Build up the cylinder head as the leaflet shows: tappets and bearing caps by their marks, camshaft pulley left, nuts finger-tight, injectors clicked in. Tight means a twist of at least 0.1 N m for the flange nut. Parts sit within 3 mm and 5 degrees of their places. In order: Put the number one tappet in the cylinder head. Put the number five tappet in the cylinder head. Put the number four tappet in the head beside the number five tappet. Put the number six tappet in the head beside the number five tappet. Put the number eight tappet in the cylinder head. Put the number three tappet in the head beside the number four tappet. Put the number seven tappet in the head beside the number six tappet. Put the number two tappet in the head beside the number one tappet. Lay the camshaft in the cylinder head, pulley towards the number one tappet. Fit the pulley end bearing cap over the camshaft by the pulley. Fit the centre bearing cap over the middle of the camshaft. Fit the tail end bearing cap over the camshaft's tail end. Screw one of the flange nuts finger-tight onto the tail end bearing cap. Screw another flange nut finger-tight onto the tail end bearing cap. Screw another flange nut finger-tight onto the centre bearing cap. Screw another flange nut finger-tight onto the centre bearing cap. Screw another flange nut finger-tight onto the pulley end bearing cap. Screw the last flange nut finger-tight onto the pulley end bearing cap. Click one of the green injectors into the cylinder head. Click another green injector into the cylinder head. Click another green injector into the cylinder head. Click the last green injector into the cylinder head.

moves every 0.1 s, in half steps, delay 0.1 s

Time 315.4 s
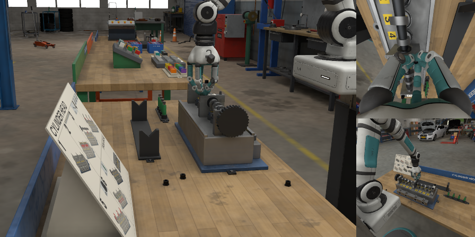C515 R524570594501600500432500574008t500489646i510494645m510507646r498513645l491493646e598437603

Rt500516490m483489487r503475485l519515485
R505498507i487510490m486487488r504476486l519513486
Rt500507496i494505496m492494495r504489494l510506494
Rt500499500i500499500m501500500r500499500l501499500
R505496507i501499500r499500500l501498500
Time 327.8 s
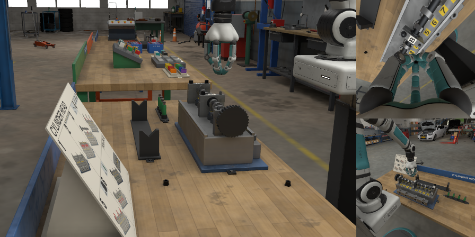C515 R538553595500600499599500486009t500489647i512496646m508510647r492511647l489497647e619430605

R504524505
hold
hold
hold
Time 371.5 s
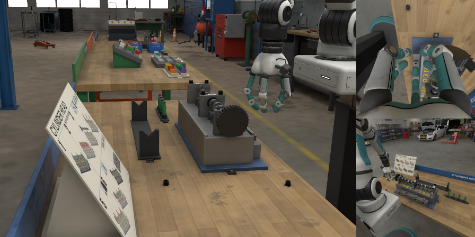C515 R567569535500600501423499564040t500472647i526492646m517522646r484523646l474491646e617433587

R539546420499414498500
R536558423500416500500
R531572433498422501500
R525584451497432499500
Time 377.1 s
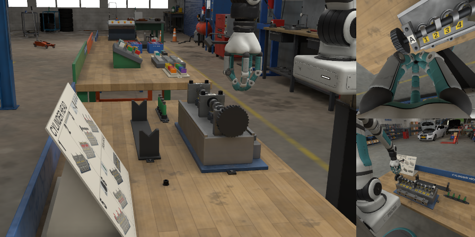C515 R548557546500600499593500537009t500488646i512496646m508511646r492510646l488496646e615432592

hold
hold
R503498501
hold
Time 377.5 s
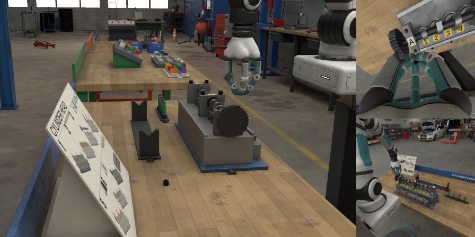C515 R547559546500600500592500539009t500488646i512496646m508511646r492510646l488496646e613433591

hold
hold
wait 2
R499512503
R499526503
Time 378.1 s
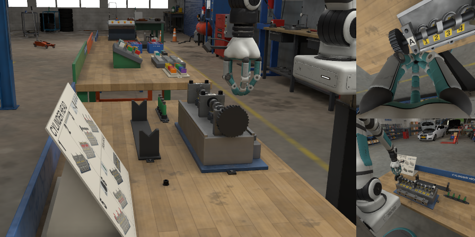C515 R547559546500600499592500539009t500488646i512496646m508511646r492510646l488496646e613433591

R499532503
R501530504
R501524504
R503516503
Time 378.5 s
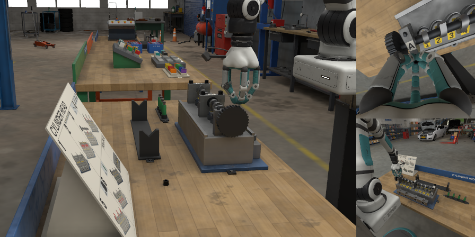C515 R547566546500600500592500539009t500488646i512496646m508511646r492510646l488496646e610434589

R503510501
R501506502m495488492l512502493
R501502504500508500500
R501500504500518500500
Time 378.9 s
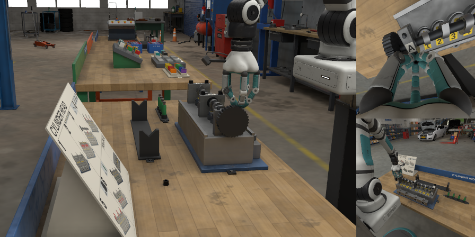C515 R547568546500600500592500539010t500488646i512496646m508511646r492510646l488496646e608435588

R501500504498538501500
R501498504498558501500
R502500506497584499500
R502500506496602499500
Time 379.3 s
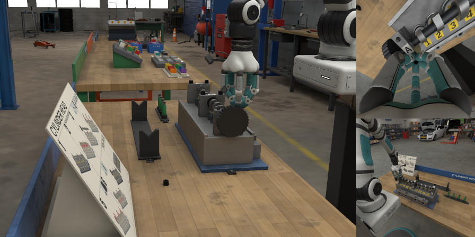C515 R547568546500600499600500506010t500488646i512496646m509510646r493511646l488496646e608435588

R504498505495610498500i488505492m493490493
R504498505494612496500
R504500505494612496500
R504498505494612496500r506488492l512501493
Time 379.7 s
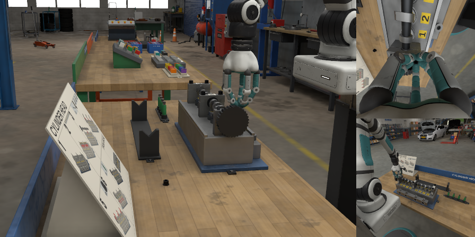C515 R547569546499600496579498439010t500488646i512496646m508510646r493511646l488496646e609435589

R505498502495612493500
R505500502495612491500
R503498503495612493500
R503498503497610492500
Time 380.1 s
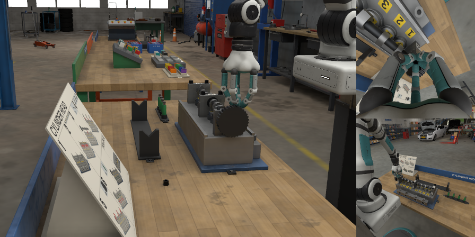C515 R547569546499600493508493401010t500489646i512496646m508510646r492511646l488496646e609434590

R503498501497608492500
R503498501497606492500
R503498501497606492500
R503498501497606491500
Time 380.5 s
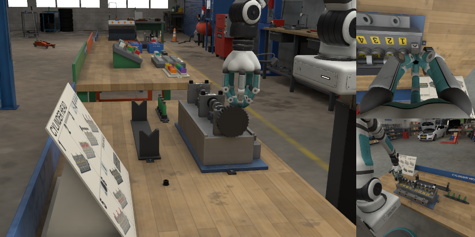C515 R547569546498600493427494432010t500489646i512496646m508511646r492511646l488496646e610434590

R502498499497608491500
R502498499497608492500
R501498502497606492500
R501498502497606492500
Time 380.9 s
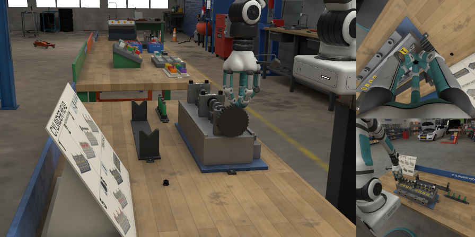C515 R548569546498600493400498495010t500489646i512496646m508511646r492511646l488496646e609434590

R501498502497608492500
R501498502497608492500
R501496502497606492500
R501496502497606491500
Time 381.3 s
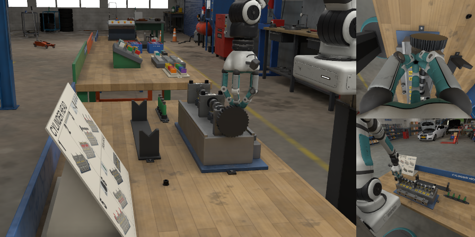C515 R547569546498600492426504568009t500488646i512496646m508511646r493510646l489496646e609434590

R501498502497606491500
R501498502497608492500
R501496504499608492500
R501496504499606492500t501511493m493491494r505489493l511502494
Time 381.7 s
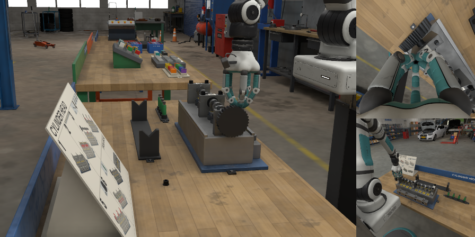C515 R547569546498600492507508599009t500488647i512496646m508510646r493510646l488496646e609434590

R501498504497606492500
R501496504497604492500
R501496504498572494500
R503498503499530498500
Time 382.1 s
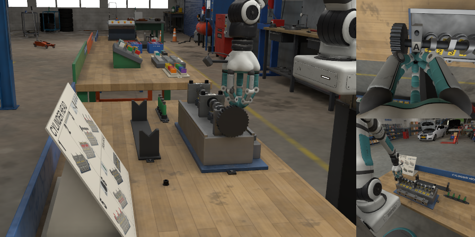C515 R547569546499600492573507568009t500488646i512496646m507511645r492510646l488496646e609434590

R503496503
hold
R501498502i488505493m495490495r507491494l511503494
hold
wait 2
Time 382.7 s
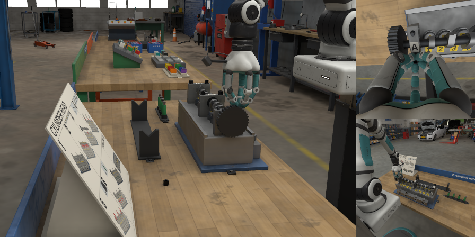C515 R547569546498600492577506563009t500488646i512496646m507511646r492510646l488496646e609434590

Rt501511494i488504493
R503498503500504500500t500505497i494502497m498495497r503495497l505502497
Rt500499500i501500500m500499500r501500500l500499500
R503496503500498500500m500501500r500501500l499500500
R503496503500486500500m500501500r499501500
R503494501501458502500t500500499i500500499m501501499l499500499
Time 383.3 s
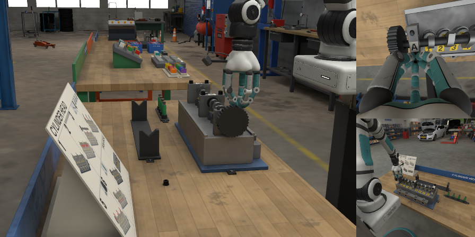C515 R547569546498600492578506562012t500486647i514496647m508511646r491510646l487495647e609434590

R501494502500430506500t500499499i501500499m501502499r499502499l499500499
R501494502501410508500t500497499i503499499m502503500r498502500l497499500
R503494503501400508500m502503500
R503496501501396508500t500498500i502499500m501501500
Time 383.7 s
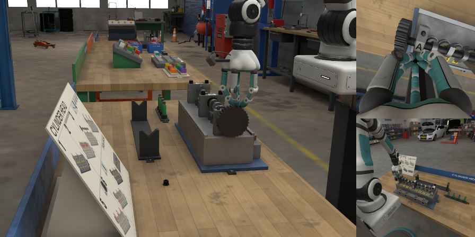C515 R547568546498600492542508591015t500485646i515496646m509513646r490512646l486495646e610434590

R501498502501396508500t500499501i501499501m501500501r500502501
R501498502503396508500l499500500
R501498504503396508500
R503498503501396508500t500499500
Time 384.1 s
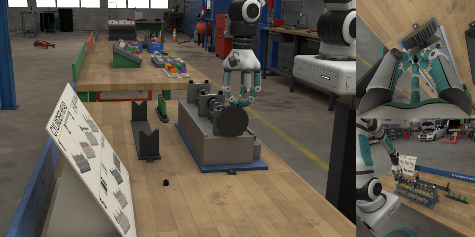C515 R547568546498600493466507594020t500482647i517494646m510515647r489514646l484494646e610434590

R503498503501396508500
R501496502501394508500
R501498502501394508500
R501498502501396508500
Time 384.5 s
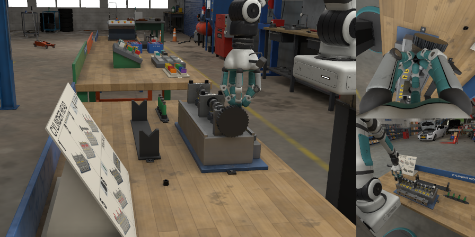C515 R547567546498600492410502543020t500482647i517494646m510515647r490514647l483494646e610434590

R501498504503396508500
R501498504503396508500
R503498501501396508500
R503498501501396508500
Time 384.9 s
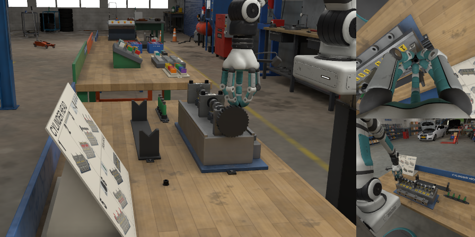C515 R547567546499600493403497477020t500481647i517494646m510515647r490514647l483494646e610434590

R501498502501396508500
R501498502501394508500
R501498504501394508500
R503498503502396510500
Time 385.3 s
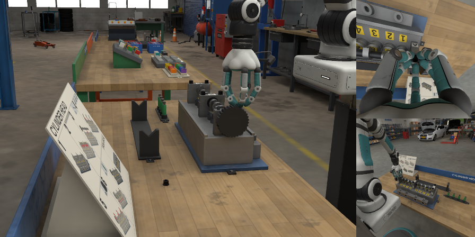C515 R547567546499600492447493416020t500481647i517494646m510515647r490514647l483494646e610434590

R503498503502396510500
R501498502503396508500
R501498502503396508500
R501498502501396508500
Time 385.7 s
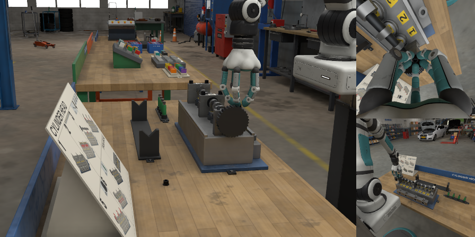C515 R547567546499600492531493405020t500481647i517494646m510515647r490514647l483494646e610434590

R503498503501396508500
R501498504501396508500
R501498502501394508500
R501498502501394508500
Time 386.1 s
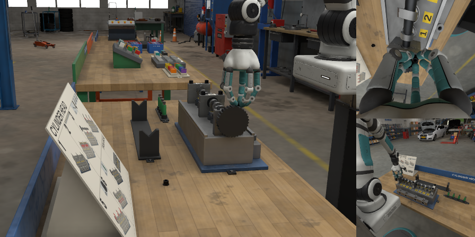C515 R547567546499600492584497446020t500481647i517494646m510515647r490514647l483494646e610434590

R503498501502396510500
R503496503501416508500
R503496503501456504500
R501498502
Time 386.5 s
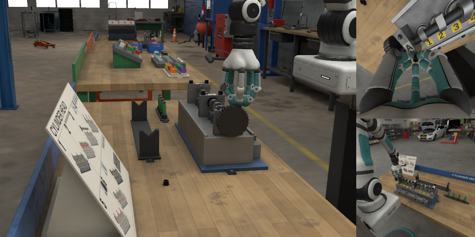C515 R547567546498600492597504525020t500481647i517494646m510515647r490514647l483494646e610434590

hold
hold
R501502504498498501500t500503500i498501500m498497500r502498500l502501500
R501504504498496501500t500505500i496501500m497496500r503496500l504502500
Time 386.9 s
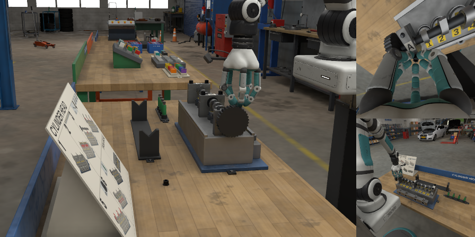C515 R547567546498600493595504530020t500481647i517494646m510515647r490514647l483494646e610434590

R503504501500500500500t500505500m497495500
R503500501500506500500t500505500i495502500m497495500r503495500l505502500
R501498502499522498500t500500499i495502500m496495500r503495500l505501500
R501498504499542496500t500502499i499500500m498498499r501499499l501500500
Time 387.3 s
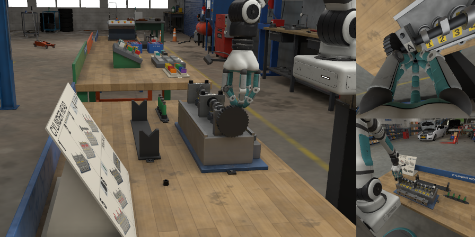C515 R547568546498600492595504530012t500486647i514495647m508511648r492511647l486496647e610434590

R501500502498570494500t500506496i493502495m494493494r505493494l508502495
R501500502500594494500t500511495i487505491m490488490r509487490l515504490
R501500502499606492500t500514492i483507488m487484487r511483487l519506487
R501498502497608492500t500513493
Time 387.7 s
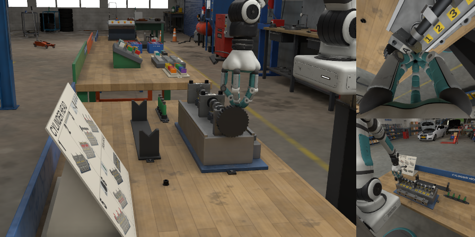C515 R547568546498600492598500481009t500487646i512496646m507509647r493510647l487496647e610434590

R501498502497608492500i485506490
R501498502499608492500l518505488
R501498502498608490500
R501498504497608492500
